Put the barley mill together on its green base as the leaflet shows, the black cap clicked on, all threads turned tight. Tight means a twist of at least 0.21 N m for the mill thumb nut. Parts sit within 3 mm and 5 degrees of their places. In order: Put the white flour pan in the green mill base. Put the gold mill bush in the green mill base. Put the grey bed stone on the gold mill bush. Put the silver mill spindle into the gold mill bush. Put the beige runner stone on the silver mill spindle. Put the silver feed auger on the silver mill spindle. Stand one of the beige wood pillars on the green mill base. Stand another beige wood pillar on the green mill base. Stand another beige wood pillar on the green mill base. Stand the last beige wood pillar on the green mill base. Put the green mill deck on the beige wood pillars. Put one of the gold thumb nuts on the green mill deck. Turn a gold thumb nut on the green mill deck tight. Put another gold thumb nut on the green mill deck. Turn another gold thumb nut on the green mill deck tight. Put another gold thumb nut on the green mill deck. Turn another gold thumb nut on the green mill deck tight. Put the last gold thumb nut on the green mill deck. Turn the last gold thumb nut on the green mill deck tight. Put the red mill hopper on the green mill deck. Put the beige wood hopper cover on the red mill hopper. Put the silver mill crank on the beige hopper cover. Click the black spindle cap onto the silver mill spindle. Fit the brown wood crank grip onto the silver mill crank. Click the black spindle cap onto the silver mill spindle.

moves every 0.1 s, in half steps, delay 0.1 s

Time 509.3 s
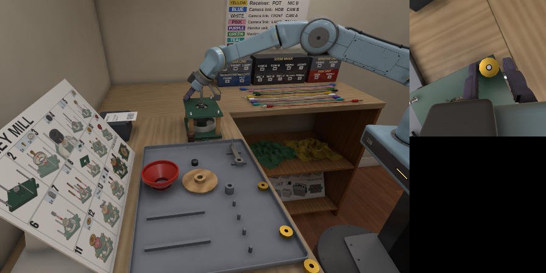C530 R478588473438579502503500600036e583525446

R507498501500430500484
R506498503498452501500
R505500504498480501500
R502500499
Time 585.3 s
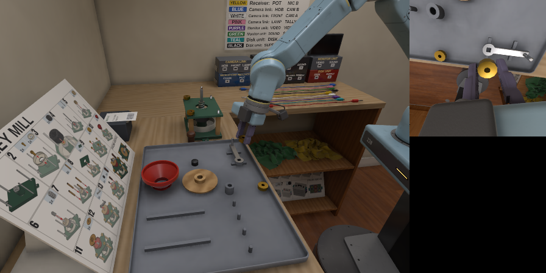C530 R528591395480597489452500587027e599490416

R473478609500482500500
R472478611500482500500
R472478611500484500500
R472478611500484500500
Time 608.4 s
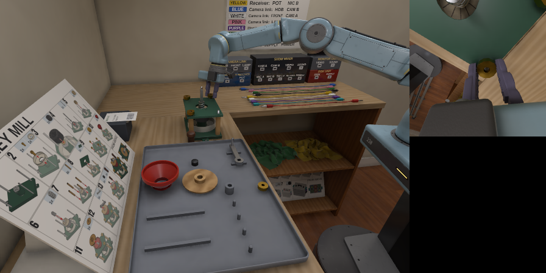C530 R505589479486597482422500562026e589528462

R490498494500590500500e498454455
R489498497500592500500
R490498499500592500500
R488498500500594500500
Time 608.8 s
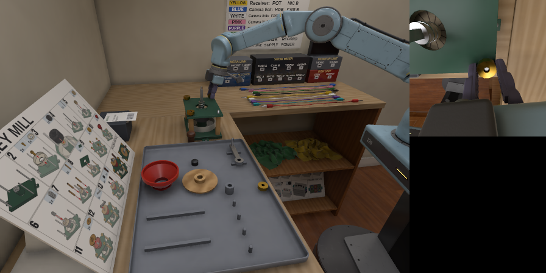C530 R504589478478597494476501597026e588518454

R488498502500596500500
R489498504500596500500
R490498508500598500500
R491498509500602500500
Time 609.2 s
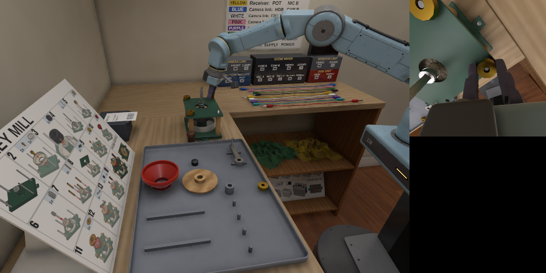C530 R501589479480598509545501589026e585518444

R492498511502604499500
R495498512502600499500
R498498508501566502500
R499498503501526502500
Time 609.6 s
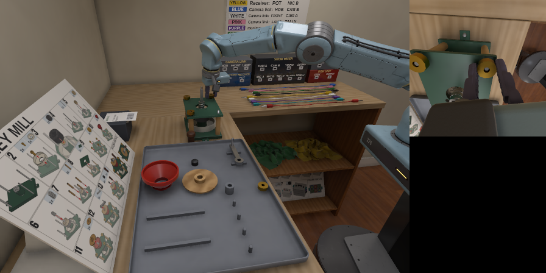C530 R500589481493598520593499537026e579530439

hold
hold
R500498500500500500511
hold
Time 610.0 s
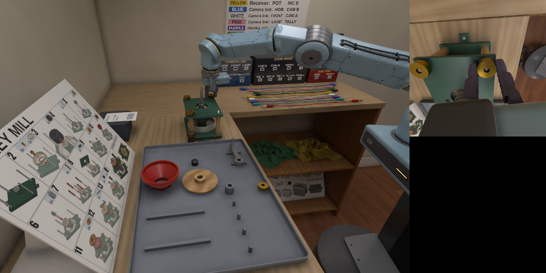C530 R500589481493598521595500532026e579533439

hold
hold
R500500500500496500500
R500500496500460500500
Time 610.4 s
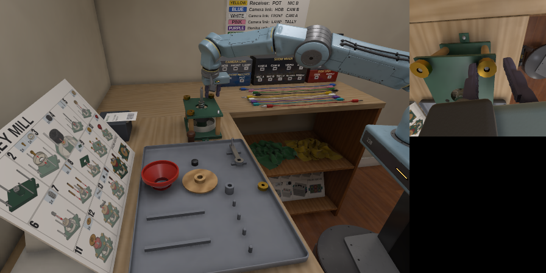C530 R500588481493598521595500533037e579533439

R499500489500420500500
R503498485500402500500
R507500487500400500500
R511500491500402500500
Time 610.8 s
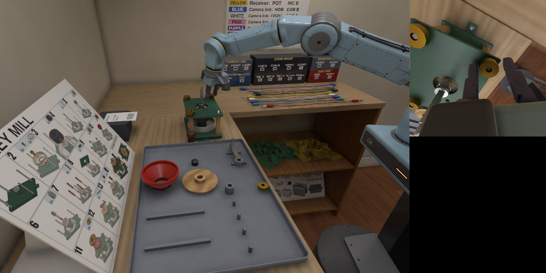C530 R500589478483598514561500579037e582523440

R512500493498404501500
R513498495498406501500
R512500498500408500500
R512500500501408502500
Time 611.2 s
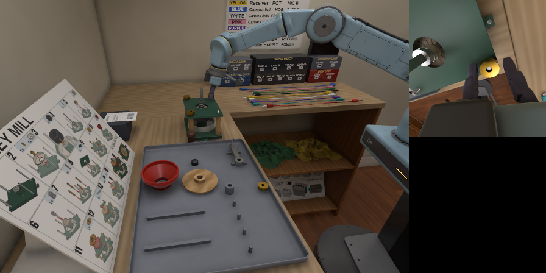C530 R503589477478598498494501600037e587517448

R513500502500410500500
R514500504500410500500
R508502507498414501500e503546546
R506500510498414501500e498566547
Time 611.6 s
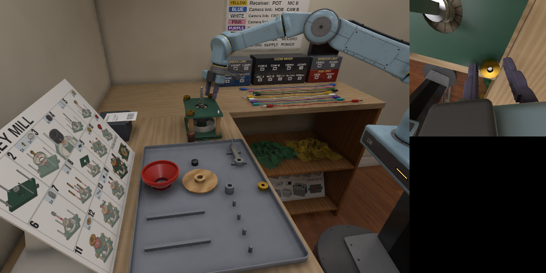C530 R506588477484597485433500574037e589520457

R504500511500434500487e493562529
R502500503500470500500
hold
hold
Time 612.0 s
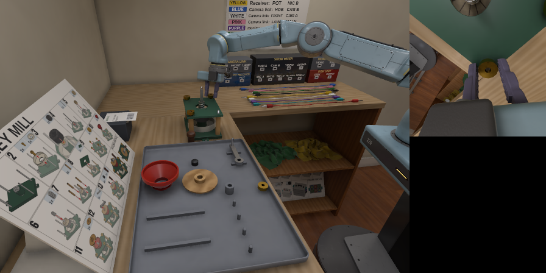C530 R506588479490597479410500544027e588531463

hold
hold
R501500497499520498497
R497500495499554498500e504456482
R494502494500578500500e499438462
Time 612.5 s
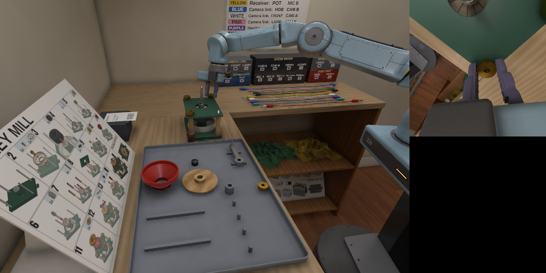C530 R506588479489597480413500548026e588530463

R493500495502588499500e500444454
R492500498499590498500e497462458
R492500498499590498500
R491500500500592500500
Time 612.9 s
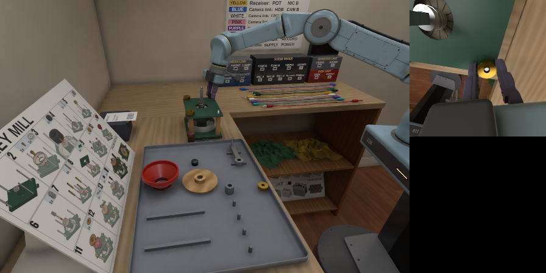C530 R504589478480597489456501590026e588520455

R491500500500594500500
R490500503502596499500
R491500505501594497500
R492500507500598500500
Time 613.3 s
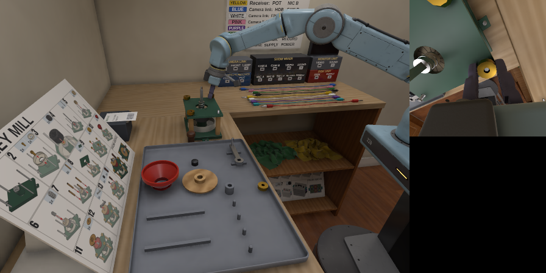C530 R502589478478597505524500597026e585518445

R493500508500600500500
R495500512500602500500
R497500511500592500500
R498500505501556502500
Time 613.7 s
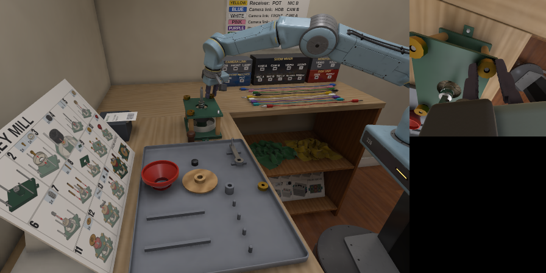C530 R500589480488598518583500555026e580527439

R501500502501518502500
R500500500500504500500
hold
hold
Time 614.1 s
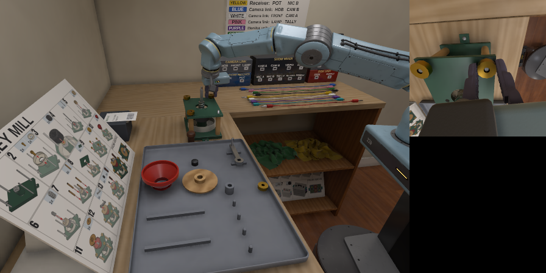C530 R500589481493597521595500532026e579533439

R500500500500498500511
hold
R500500500500500500500
hold
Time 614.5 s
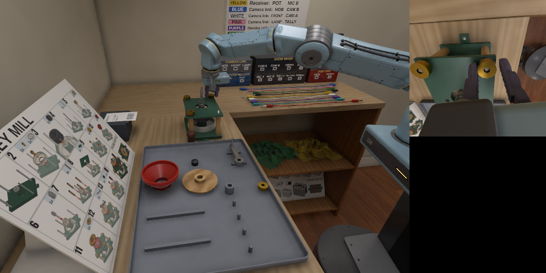C530 R500589481493597521595500532036e579533439

R501500497500490500500
R499500494500452500500
R499500487500416500500
R504498486500402500500
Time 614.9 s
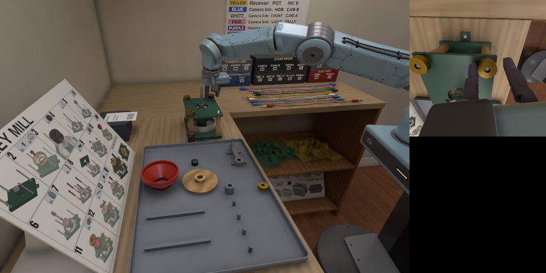C530 R500589480490597520588500547037e580529439

R509498488500398500500
R511500491500402500500
R512500493500406500500
R511500496500406500500
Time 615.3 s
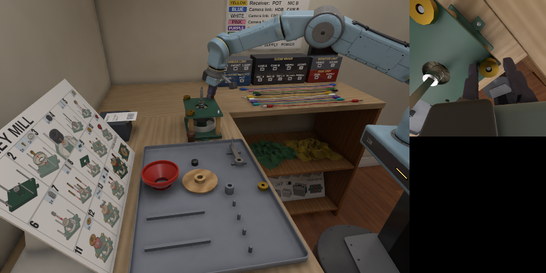C530 R501589478479598507534500594037e585518443

R513500499500406500500
R513498502500408500500
R513498502500410500500
R512502505498410501500
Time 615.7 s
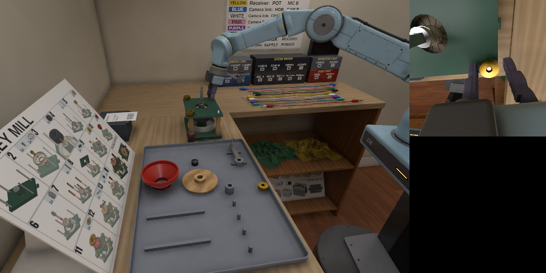C530 R504589477479597492466500594037e588518453

R508502507498414501500e501550547
R505500509500416500487e497568545
R504500511500444500500e494554526
R503502505500476500500
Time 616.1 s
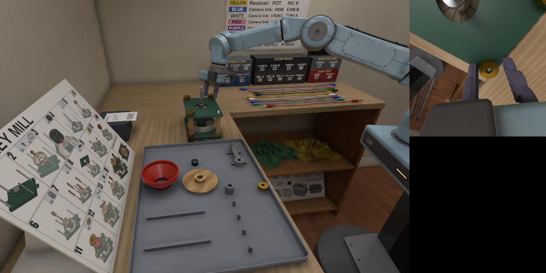C530 R506588478488597481415500553036e589528462

hold
hold
R499500494499526498500e502480492
R495500491499562498497e503454476
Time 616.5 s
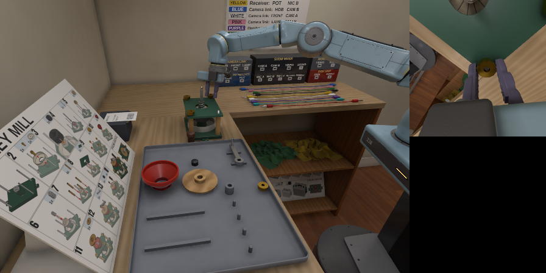C530 R506589479490597480410500544026e588531464

R492500490500582500500e498440460
R492500493500588500500e498446455
R490500494500590500500
R489500497500592500500
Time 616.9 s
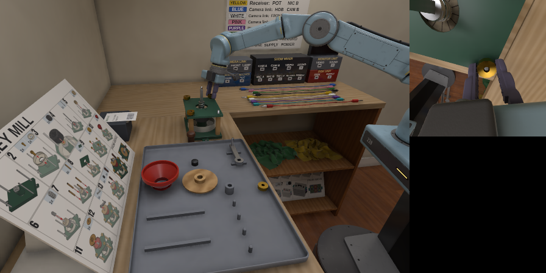C530 R505589478481597487444500583026e588521457

R488500500500594500500
R489500501500594500500
R489500504500594500500
R490500506500598500500
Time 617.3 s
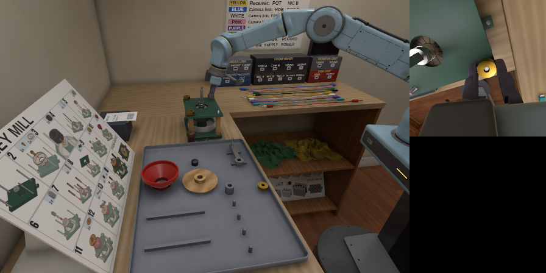C530 R503589478478597502509500600026e587517448

R490500508500602500500
R491500509500600500500
R493500513500602500500
R495500512501590502500
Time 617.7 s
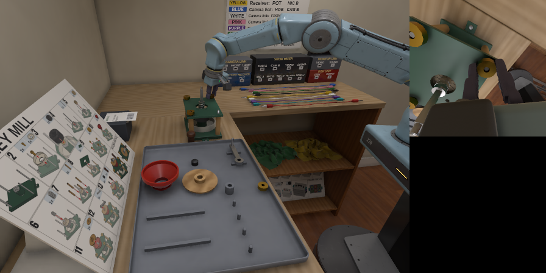C530 R501589479485598516573500568026e581524439

R498500508503552501500
hold
R499500503501504502500
hold
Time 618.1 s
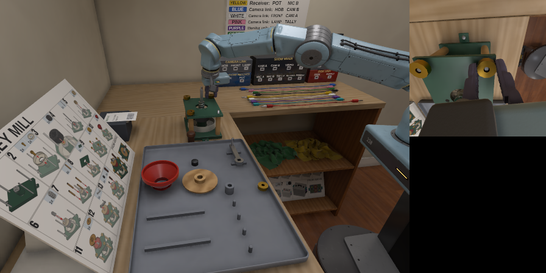C530 R500589481493598521594499533026e579533439

hold
R500500500500500500510
hold
hold
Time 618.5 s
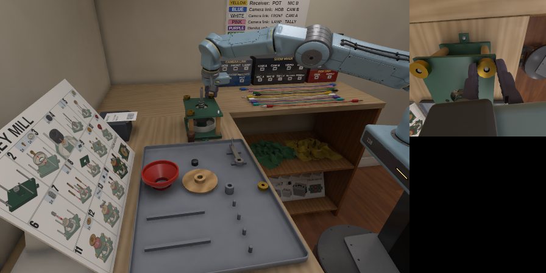C530 R500589481493598521595500532028e579532439

hold
R500500500500484500500
R499500494500444500500
R499498487500410500500
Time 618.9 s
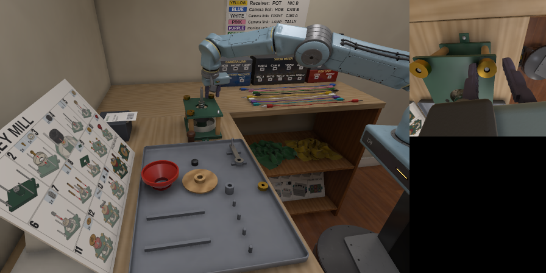C530 R500589481492597521593500536036e579532439

R505498484500398500500
R509500488500402500500
R511500491500402500500
R512498493500406500500
